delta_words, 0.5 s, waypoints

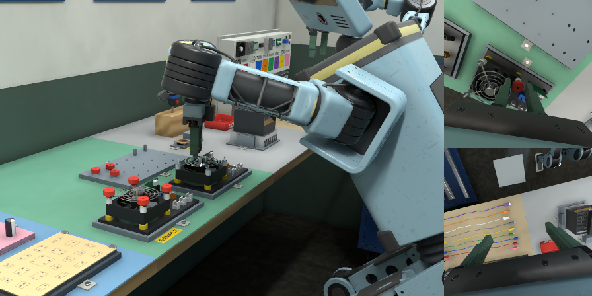R 336 197 1870, 0 100 0, -46 0 -89, 110. L -51 389 1311, 0 100 0, 16 0 99, 30. Base. Camera 470, 1 28 96, 100 -4 0

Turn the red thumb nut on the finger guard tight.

R right 0 L right 0 ccw 44 close 14
